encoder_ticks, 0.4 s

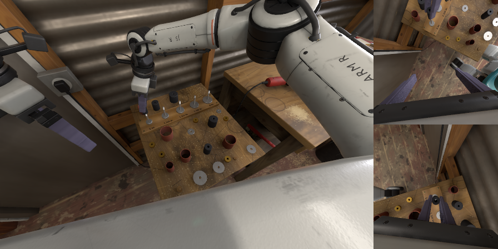R joints 102 -2 -114 61 -61 61 -25, 542 92 881, 5 27 -96, 98 -19 0, 22. L joints 99 60 -80 121 -76 103 -157, 370 250 989, 0 0 -100, -64 -77 0, 128. Torso joints 318. Base. Head -12 55. Camera 141 -15 1276, 56 -12 -82, -21 -98 0
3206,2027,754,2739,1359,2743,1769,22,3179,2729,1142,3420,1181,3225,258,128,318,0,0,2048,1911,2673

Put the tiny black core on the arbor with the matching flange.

3160,2010,792,2658,1366,2803,1556,13,3178,2729,1142,3419,1180,3225,258,128,318,0,0,2048,1910,2672
